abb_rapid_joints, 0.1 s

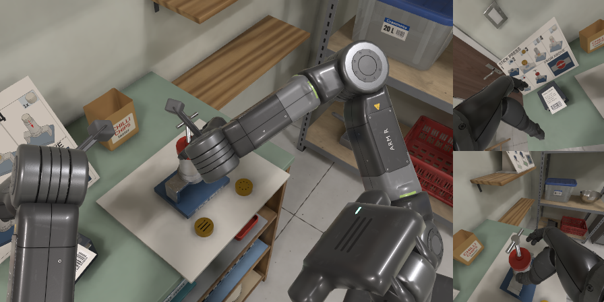R joints 150 32 -118 110 -95 107 -7, 536 -239 195, 59 -8 -80, -14 -99 -1, 75, tips 14 2 124, 24 92 126, 6 93 126, -10 41 60, -21 40 53. L joints 132 21 -76 72 79 -98 50, 601 92 299, 0 0 -100, -100 0 0, 96, tips 15 12 123, 21 -106 124, 4 -106 125, -13 -107 122, -28 -104 102. Torso joints 142. Base. Camera 199 253 858, 31 -58 -76, -87 -49 2
T_ROB_R: MoveAbsJ [150.1,32.0,-117.9,110.3,-94.7,107.3,-6.6], vmax, fine, tool0;
T_ROB_R: g_MoveTo 75.3;
T_ROB_R: Set_thumb [14.2,2.2,124.3];
T_ROB_R: Set_index [24.4,92.3,125.7];
T_ROB_R: Set_middle [6.1,92.6,125.7];
T_ROB_R: Set_ring [-9.7,41.5,59.6];
T_ROB_R: Set_little [-21.4,40.0,53.5];
T_ROB_L: MoveAbsJ [131.6,21.1,-76.2,72.4,79.0,-97.7,49.6], vmax, fine, tool0;
T_ROB_L: g_MoveTo 96.0;
T_ROB_L: Set_thumb [15.1,12.0,123.1];
T_ROB_L: Set_index [21.1,-105.7,124.2];
T_ROB_L: Set_middle [4.0,-106.2,125.3];
T_ROB_L: Set_ring [-12.5,-106.9,121.5];
T_ROB_L: Set_little [-28.1,-104.4,102.2];
Set_torso [142.3];
Set_base [0.0,0.0,0.0];

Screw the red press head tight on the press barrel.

T_ROB_R: MoveAbsJ [154.8,33.0,-114.7,112.4,-89.9,111.5,-7.5], vmax, fine, tool0;
T_ROB_R: g_MoveTo 80.2;
T_ROB_R: Set_thumb [14.5,-1.1,124.1];
T_ROB_R: Set_index [23.8,94.9,125.5];
T_ROB_R: Set_middle [6.1,94.7,125.6];
T_ROB_R: Set_ring [-9.7,40.3,64.5];
T_ROB_R: Set_little [-21.0,38.7,56.3];
Set_base [0.1,0.0,0.0];
